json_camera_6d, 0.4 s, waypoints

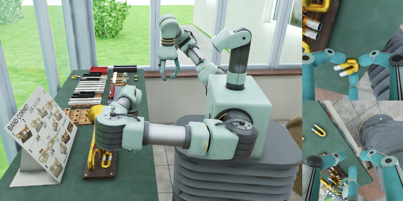R 75 -114 1225, 0 91 42, 53 36 -77, 31, tips 0 -24 147, 21 12 147, -20 12 147. L -81 201 1092, 0 91 43, 53 -36 77, 29, tips 0 21 130, 22 -10 131, -21 -10 131. Base. Camera 735, 0 -90 -43
{"right": {"position": [0.075, -0.114, 1.225], "rotation": [0.847, -0.222, 0.483, 0.532, 0.360, -0.766], "gripper": 0.031, "thumb": [0.000, -0.024, 0.147], "index": [0.021, 0.012, 0.147], "middle": [-0.020, 0.012, 0.147]}, "left": {"position": [-0.081, 0.201, 1.092], "rotation": [-0.848, -0.228, 0.479, 0.531, -0.359, 0.768], "gripper": 0.029, "thumb": [0.000, 0.021, 0.130], "index": [0.022, -0.010, 0.131], "middle": [-0.021, -0.010, 0.131]}, "base": [0.000, 0.000, 0.000]}

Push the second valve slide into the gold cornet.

{"right": {"position": [0.075, -0.115, 1.225], "rotation": [0.847, -0.222, 0.483, 0.532, 0.360, -0.766], "gripper": 0.032, "thumb": [0.000, -0.025, 0.147], "index": [0.021, 0.012, 0.147], "middle": [-0.020, 0.012, 0.147]}, "left": {"position": [-0.100, 0.202, 1.109], "rotation": [-0.304, -0.408, 0.861, 0.953, -0.126, 0.277], "gripper": 0.015, "thumb": [0.000, 0.020, 0.129], "index": [0.015, -0.008, 0.128], "middle": [-0.014, -0.008, 0.128]}, "base": [0.000, 0.000, 0.000]}
